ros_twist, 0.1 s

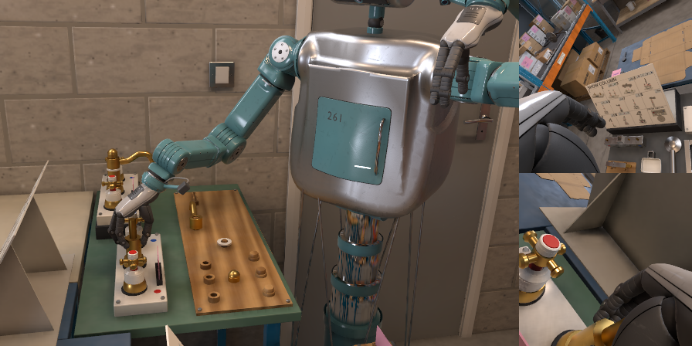R 525 -342 92, 0 1 -100, 90 -44 0, 28, tips 18 25 124, 21 67 125, 4 70 126. L 402 319 530, 0 0 -100, -100 0 0, 96, tips 15 12 123, 21 -106 124, 4 -106 125. Base. Camera 1289 598 696, -75 -56 -34, -61 79 3

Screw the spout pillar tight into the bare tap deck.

right_twist: {linear: {x: -0.001, y: -0.001, z: -0.006}, angular: {x: 0.03, y: -0.02, z: -0.06}}
right_gripper: {position: 0.008}
right_thumb: {thumb_x: -0.002, thumb_y: -0.012, thumb_z: 0.007}
right_index: {index_x: 0.000, index_y: 0.000, index_z: 0.000}
right_middle: {middle_x: 0.005, middle_y: -0.014, middle_z: -0.009}
left_twist: {linear: {x: 0.000, y: 0.000, z: 0.000}, angular: {x: 0.00, y: 0.00, z: 0.00}}
left_gripper: {position: 0.096}
left_thumb: {thumb_x: 0.000, thumb_y: 0.000, thumb_z: 0.000}
left_index: {index_x: 0.000, index_y: 0.000, index_z: 0.000}
left_middle: {middle_x: 0.000, middle_y: 0.000, middle_z: 0.000}
cmd_vel: {linear: {x: 0.000, y: 0.000}, angular: {z: 0.00}}
